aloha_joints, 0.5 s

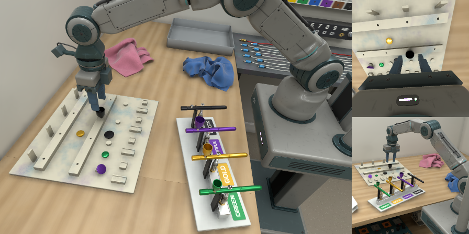R joints -19 51 -6 63 6 66 12, 693 174 889, 1 1 -100, 1 -100 -1, 43. Torso joints 453. Base. Camera 441 654 1341, 3 -72 -70, -99 -13 9
[-0.324, 0.885, -0.111, 1.092, 0.097, 1.158, 0.206, 0.39, 0.453, 0.000, 0.000, 0.000]

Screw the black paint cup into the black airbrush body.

[-0.325, 0.909, -0.109, 1.116, 0.099, 1.109, 0.208, 0.39, 0.453, 0.000, 0.000, 0.000]
